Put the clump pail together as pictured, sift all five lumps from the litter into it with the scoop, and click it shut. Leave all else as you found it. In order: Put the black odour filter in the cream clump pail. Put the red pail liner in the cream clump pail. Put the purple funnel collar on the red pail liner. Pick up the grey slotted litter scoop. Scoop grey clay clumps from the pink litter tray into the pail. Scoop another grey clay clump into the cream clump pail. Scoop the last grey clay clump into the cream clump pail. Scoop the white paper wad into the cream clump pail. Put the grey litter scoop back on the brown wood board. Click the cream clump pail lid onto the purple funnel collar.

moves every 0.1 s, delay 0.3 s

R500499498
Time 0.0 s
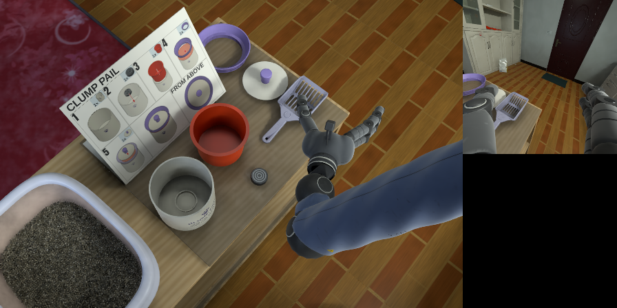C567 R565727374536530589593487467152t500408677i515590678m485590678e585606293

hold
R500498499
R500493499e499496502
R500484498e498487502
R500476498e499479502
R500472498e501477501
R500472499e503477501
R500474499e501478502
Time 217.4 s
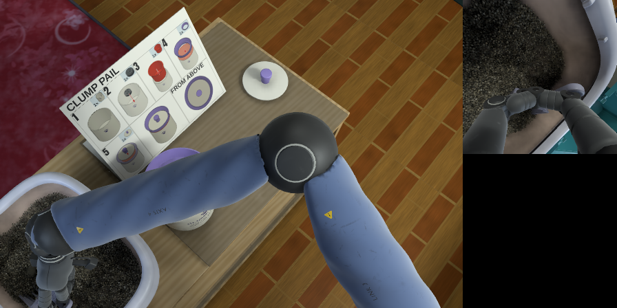C567 R400770277478593470497469405000t500497666i515474618m485532678e525647311

R497505505511502518500i500504505
R499503505511502518500
R501499505511502517500
R504496504511502516500e515498508
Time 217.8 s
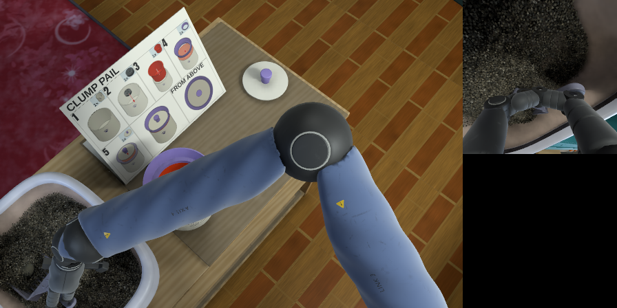C567 R397774280461590482501481402000t500497666i515477622m485532678e530647314

R509488504511504516500
R514482504510505514500i500494493
R518477502508505511500
R520476500505506507500e518485500
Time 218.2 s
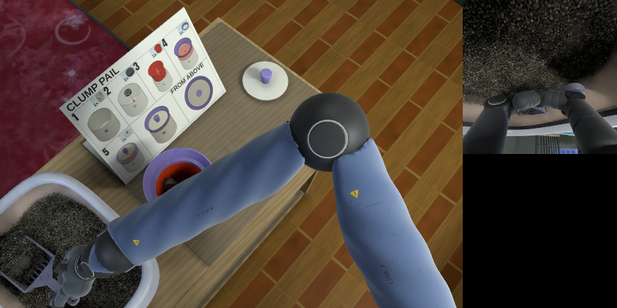C567 R398773284439579499500499400000t500497666i515478623m485532678e538645318

R521475498502506503500i500496493e517481496
R519476497501505501500i500498496m500484495e516482495
R513485497i500500499
R505494498500501500500
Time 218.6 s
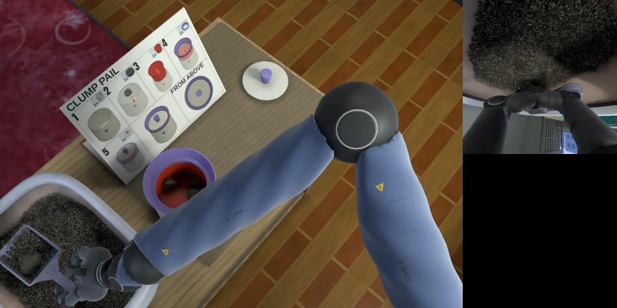C567 R406763285431572510492506401000t500496666i515473617m485531678e546638318

R500499500500501500500
hold
hold
R500498498
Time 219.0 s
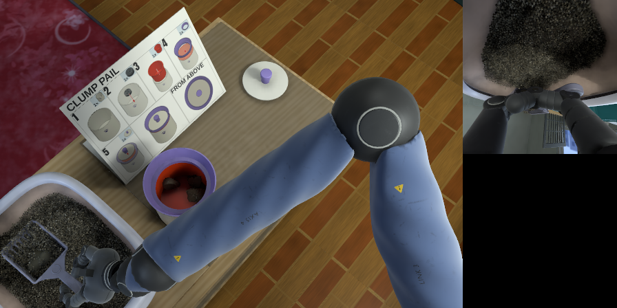C567 R409760285432572512489506401000t500496666i515473617m485531678e549635317

hold
hold
hold
R494499491
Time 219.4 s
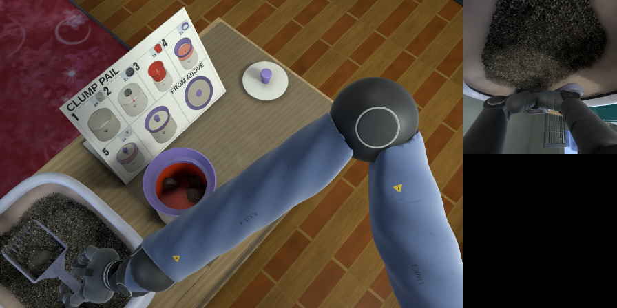C567 R409760285432572512489506401000t500496666i515473617m485531678e549635317

R491498488
R506498505e508502505
R521498522e528503515
R504498502e503502503
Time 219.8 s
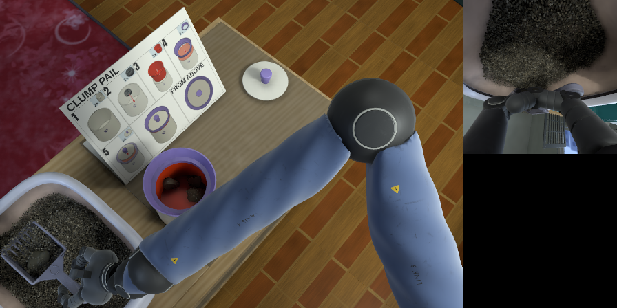C567 R407760282432572512489506401000t500496666i515473617m485531678e546635316

R479499472499500499500e470501487
R494500488498500497500e492501497
R528499525497500495500e538503519
R520497513495500495500e521502511
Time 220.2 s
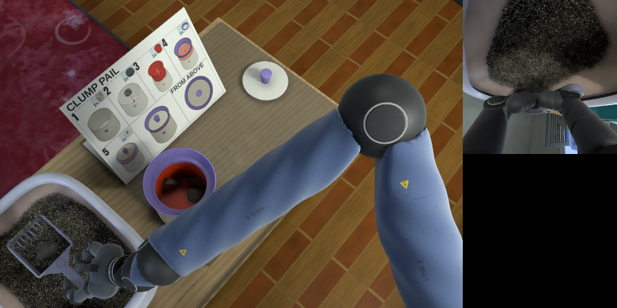C567 R410759284432572511489505401000t500496666i515473617m485531678e551635318

R483499469494500495500e469500485
R484501474495499494500e476500489
R522501520496499494500i500503504e529504515
R527497526497500497500i500505506
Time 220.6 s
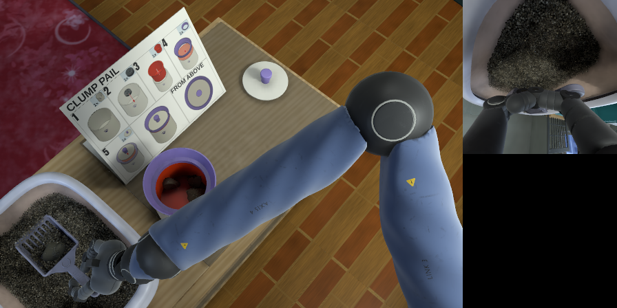C567 R411760282437578506489499401000t500496666i515473617m485531678e548634316

R490498483498500499500i500506507
R476500470i500505506
R507501508i500502504e512501506
R525497530502501502500i500499500
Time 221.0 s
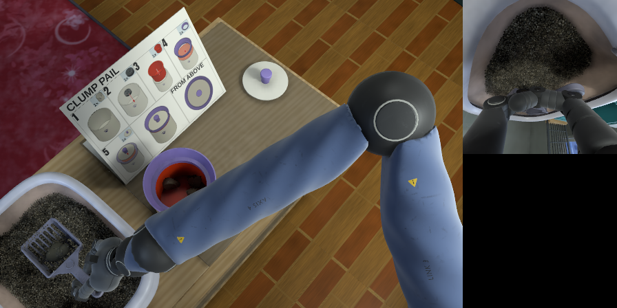C567 R416760286442581502489495401000t500496665i515476620m485531678e555634319

R496495498504500506500
R466498467507500508500e458502482
R484500495509500510500e489502496
R518498533510500511500
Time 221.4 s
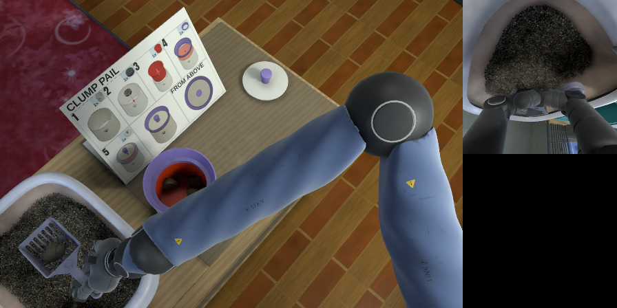C567 R416760287441581504489496401000t500497665i515478623m485532678e555634319

R509495518507500509500
R473497473504500506500i500496494e462504484
R475500474i500495491
R514500518502501501500i500495491e524504514
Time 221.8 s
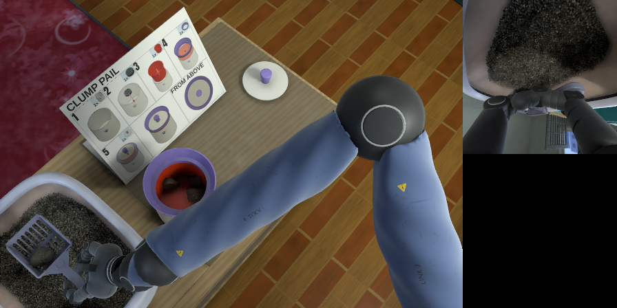C567 R412759288430570513489508401000t500497665i515477622m485532678e553636319

R529497528498501499500i500497493e536503519
R500498487494500494500i500499497e490498494
R480500461491499489500i500501501e466496481
R503499491489499486500e502498499
